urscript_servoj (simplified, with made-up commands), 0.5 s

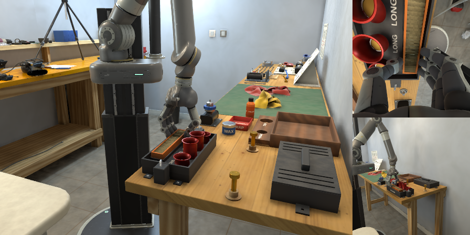R joints -64 32 -18 136 17 23 135, 298 242 73, -3 -9 -100, -41 -91 9, 38, tips 0 -32 176, 30 30 178, 0 29 178, -30 28 178. Torso joints 905. Base. Camera 1283 177 440, -95 5 -30, 6 100 0
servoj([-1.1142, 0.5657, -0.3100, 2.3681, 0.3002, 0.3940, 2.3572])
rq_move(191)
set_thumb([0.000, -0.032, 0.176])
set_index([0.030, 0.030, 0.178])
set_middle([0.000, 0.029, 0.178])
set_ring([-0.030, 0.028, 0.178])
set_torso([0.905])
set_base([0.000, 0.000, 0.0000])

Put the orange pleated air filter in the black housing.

servoj([-1.1158, 0.5681, -0.3093, 2.3698, 0.3038, 0.3858, 2.3602])
rq_move(174)
set_thumb([0.000, -0.037, 0.176])
set_index([0.030, 0.035, 0.178])
set_middle([0.000, 0.034, 0.178])
set_ring([-0.030, 0.033, 0.177])
set_base([0.000, 0.000, -0.0004])
